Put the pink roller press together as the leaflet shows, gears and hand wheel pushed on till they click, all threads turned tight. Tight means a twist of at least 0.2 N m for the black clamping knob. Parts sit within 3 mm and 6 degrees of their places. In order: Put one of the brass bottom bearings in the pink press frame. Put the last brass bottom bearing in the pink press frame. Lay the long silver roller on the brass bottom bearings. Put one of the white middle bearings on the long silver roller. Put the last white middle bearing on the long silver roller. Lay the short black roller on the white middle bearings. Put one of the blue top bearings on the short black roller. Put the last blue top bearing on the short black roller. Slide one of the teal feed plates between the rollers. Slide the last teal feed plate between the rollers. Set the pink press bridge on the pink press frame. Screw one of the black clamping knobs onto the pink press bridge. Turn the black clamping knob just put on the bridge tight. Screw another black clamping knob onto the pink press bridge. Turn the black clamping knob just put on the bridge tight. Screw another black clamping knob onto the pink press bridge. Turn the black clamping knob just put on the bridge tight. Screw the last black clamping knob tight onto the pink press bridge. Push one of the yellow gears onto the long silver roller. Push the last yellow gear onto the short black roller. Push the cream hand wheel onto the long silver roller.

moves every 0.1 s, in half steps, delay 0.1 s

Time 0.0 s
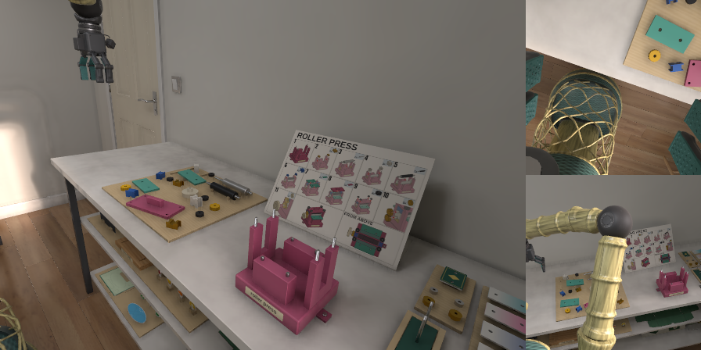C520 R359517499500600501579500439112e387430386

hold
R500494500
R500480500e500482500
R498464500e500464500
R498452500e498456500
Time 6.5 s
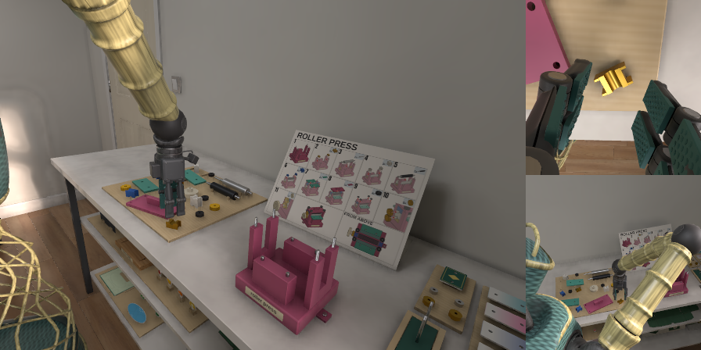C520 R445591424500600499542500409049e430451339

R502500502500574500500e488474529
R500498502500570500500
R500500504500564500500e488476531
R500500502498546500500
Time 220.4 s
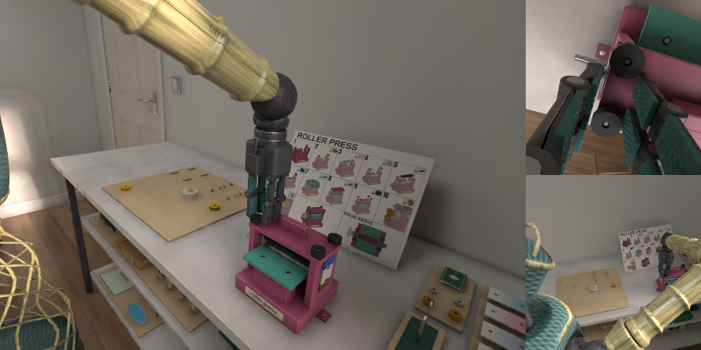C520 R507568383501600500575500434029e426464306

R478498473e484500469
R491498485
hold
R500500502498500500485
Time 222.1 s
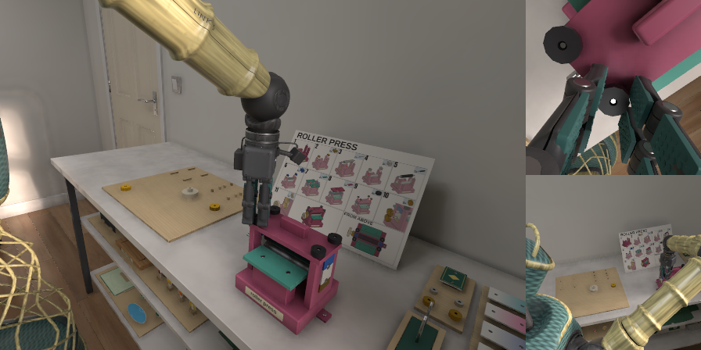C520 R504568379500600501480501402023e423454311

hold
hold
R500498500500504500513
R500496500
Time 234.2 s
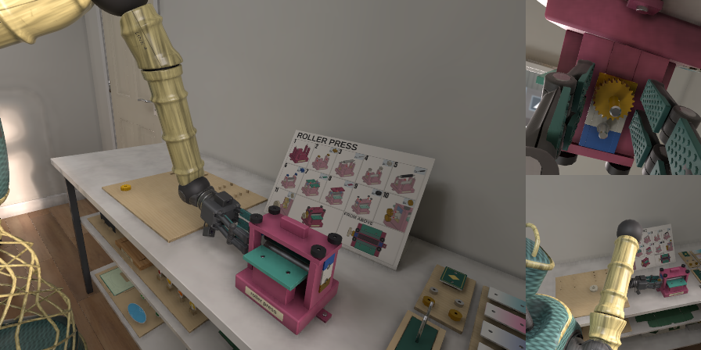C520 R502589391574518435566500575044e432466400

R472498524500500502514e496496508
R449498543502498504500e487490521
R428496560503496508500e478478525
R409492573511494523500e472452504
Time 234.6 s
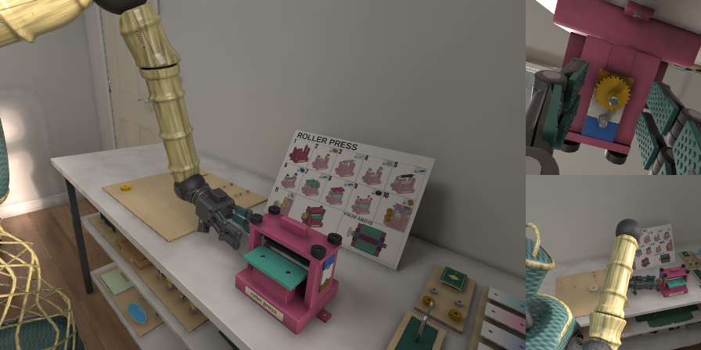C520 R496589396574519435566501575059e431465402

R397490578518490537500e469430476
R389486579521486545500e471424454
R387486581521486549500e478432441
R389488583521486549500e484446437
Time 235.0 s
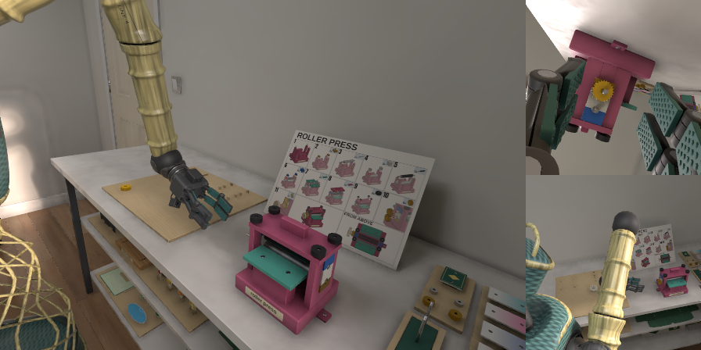C520 R471587415570548447557509582058e424448396

R389488583523486550500e490460437
R389492583523486548500e500474440
R389494585521486547500e509492446
R387500585521486545500e515508457
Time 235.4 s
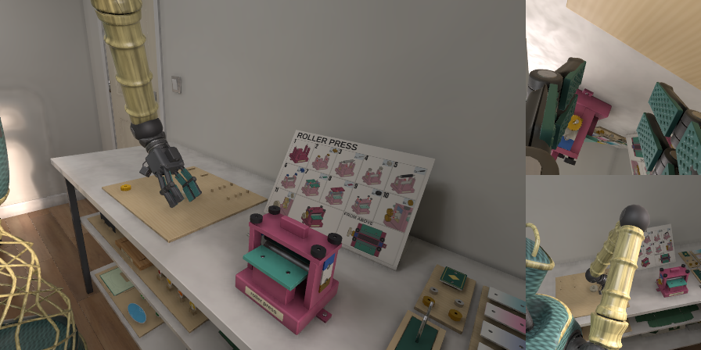C520 R449585431555574462545512588058e422442387

R387502585521488543500e522520467
R387504585519488543500e527532478
R386506587519486543500e531542488
R388510587519488543500e536552494
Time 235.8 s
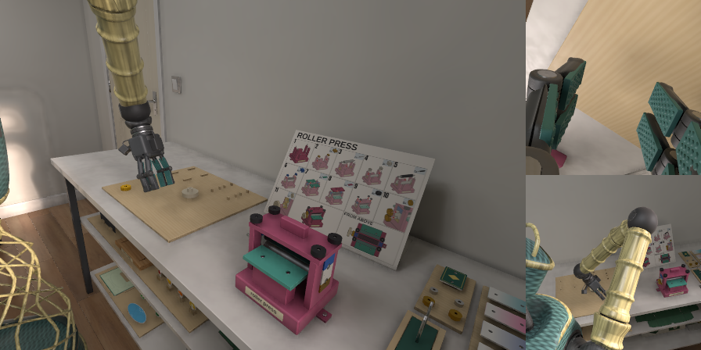C520 R424585450531592478532512594058e426446381

R389508585519488541500e538560502
R389508585519488541500e537568510
R393508582520488539500e537574514
R410510569516490533500e533570514
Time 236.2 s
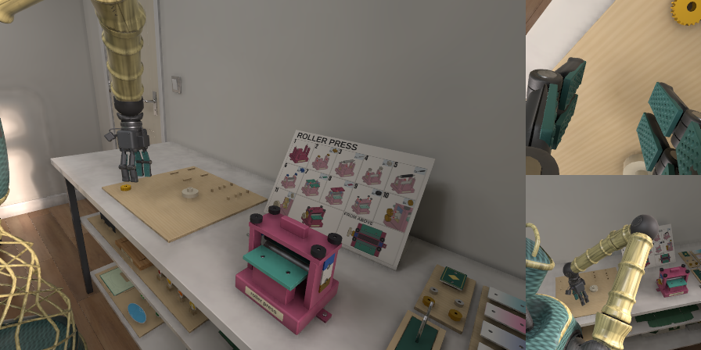C520 R400586468503600493519507598058e433457383

R433512552512494527500
R458518531509496517500
R481524515505498508500
R494516506
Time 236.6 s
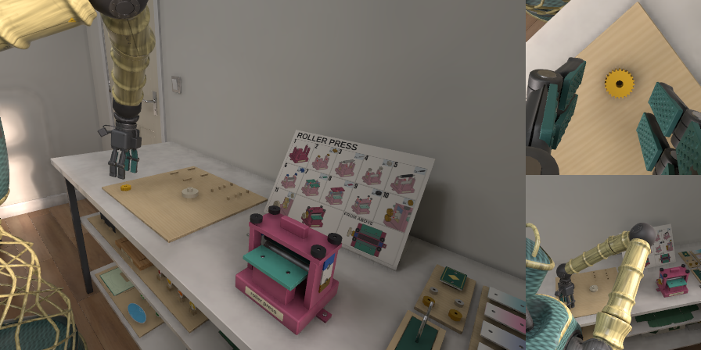C520 R384590480484599501513501599058e438471388

hold
R500500500
hold
R500502500500500500485
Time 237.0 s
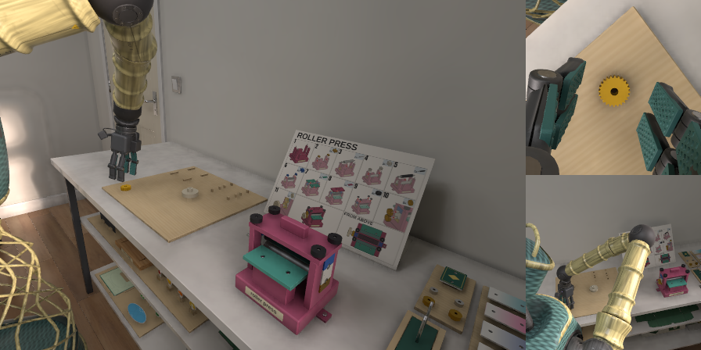C520 R384591480483599502513500599058e439471388

R502512502
R502526504
R504536504
R504540504e509530513
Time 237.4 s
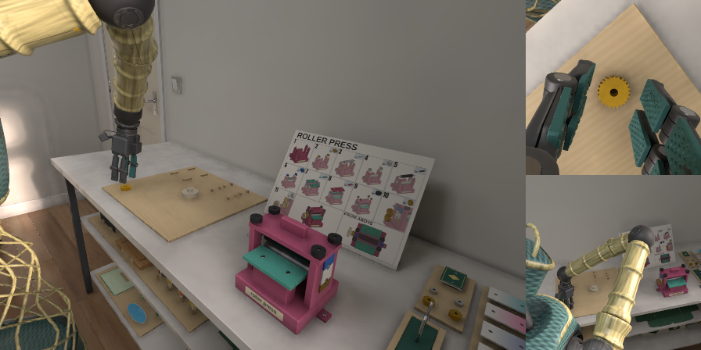C520 R384595481483599502513500599043e439474390

R502534502e507526510
R500526500
R500512500
hold
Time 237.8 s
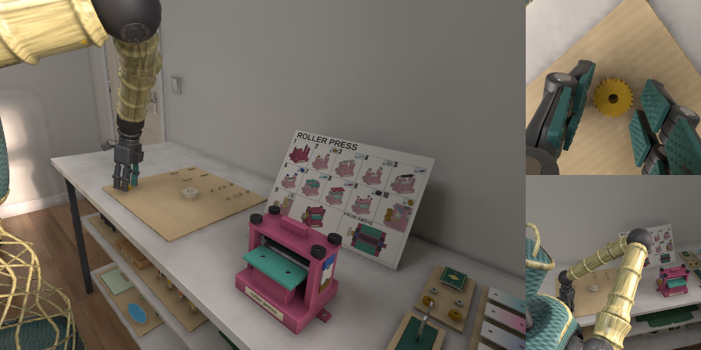C520 R385602481483599502513500599043e440478392

R500500500
R498500500500500500472
hold
hold
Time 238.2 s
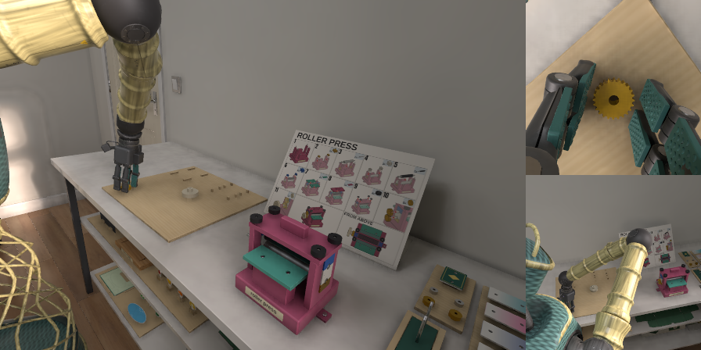C520 R385602481483599502513500599037e440478392

R500500500
hold
hold
R500486500
R502470498
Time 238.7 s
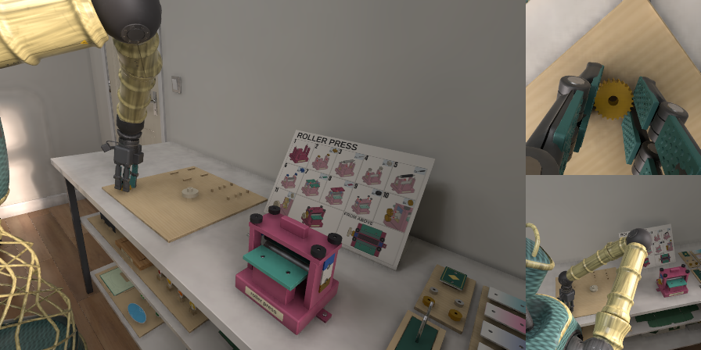C520 R384602481483599502513500599029e440478392

R513454491498502496500
R527446480495504490500e488452473
R552452461491506481500e480438469
R576464445486508473500e472428474
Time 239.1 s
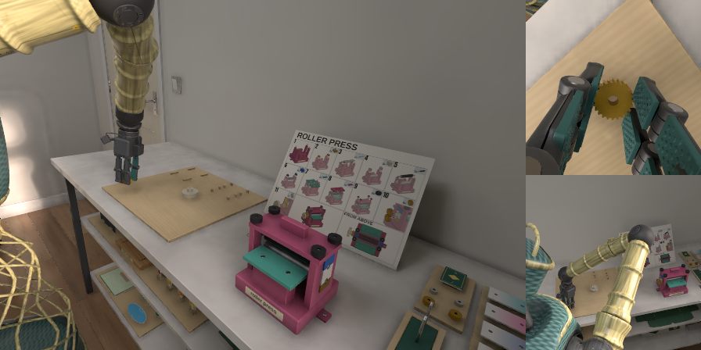C520 R389592478489599500515502599029e437466386

R592470434484510467500e465422478
R601470426482512463500e459420483
R603470424480512461500e456424491
R605470424481512459500e456434497
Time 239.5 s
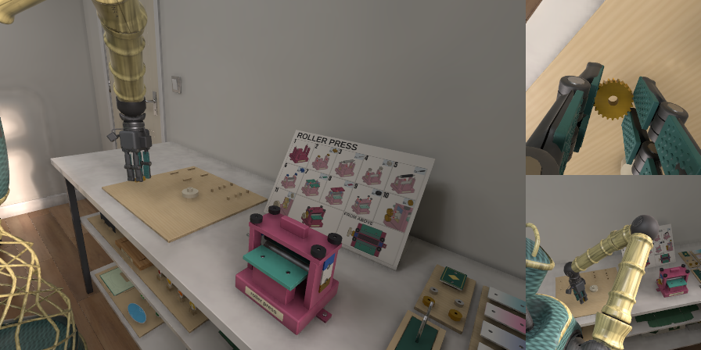C520 R407586465509599490523507597029e431454382

R605474422481512459500e458442505
R605480422481512459500e463452514
R605484422481512459500e469464522
R605488422481512459500e474476528
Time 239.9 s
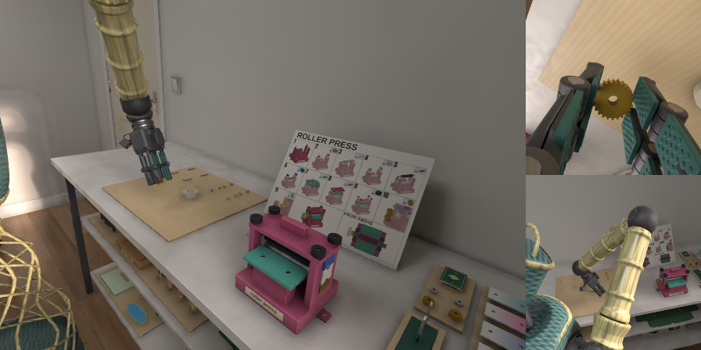C520 R430580448536590475535512593029e423441381

R607492420481512459500e480486535
R605496420481512459500e487500541
R605500422481512459500e495512546
R605502422481512459500e503524548
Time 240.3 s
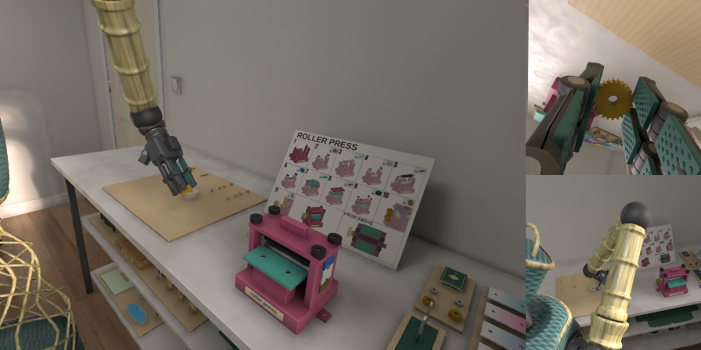C520 R453578430557571460547512587029e419438386

R601504424480512461500e509532549
R597504428480512461500e515540547
R582504439484510465500e517544545
R565508448486508469500e517544541
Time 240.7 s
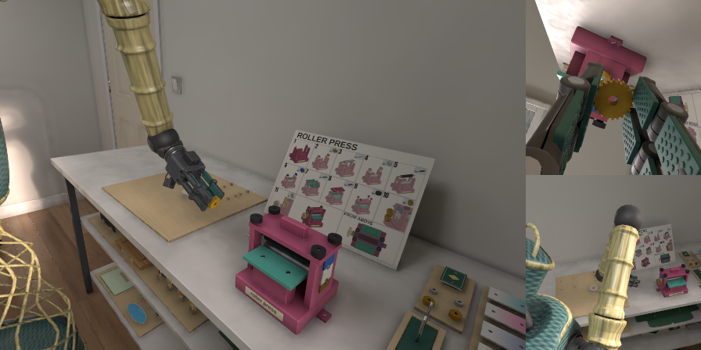C520 R476579414570546445558508581029e421445395

R553508455486508471500e518548537
R547508459488508473500e518548533
R536508470489504479500e514540527
R521506481493502488500
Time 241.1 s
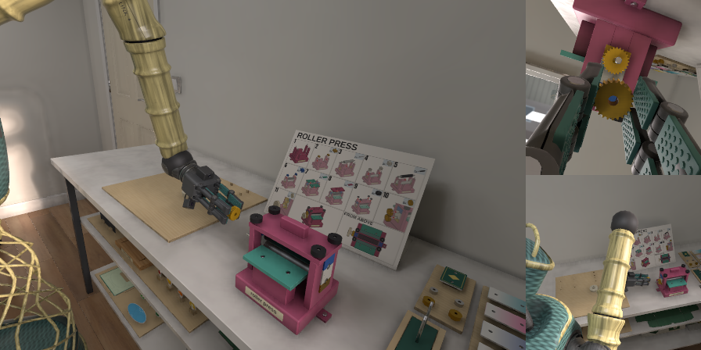C520 R489580403573524437565502576029e425454403

R508504493496502494500
hold
hold
R500500500
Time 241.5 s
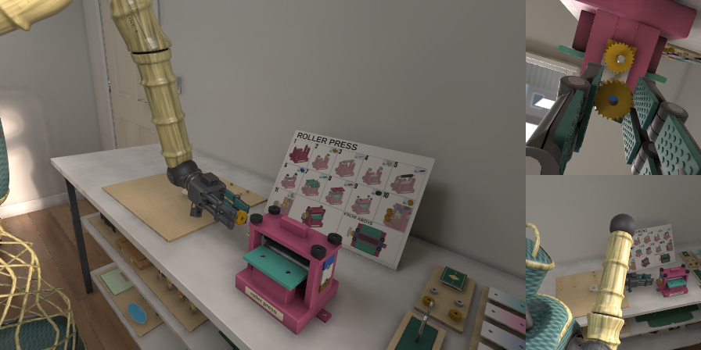C520 R492581400574518435566501575029e426458405

R500500498
R506500492
R515500487
R525500478502500500500
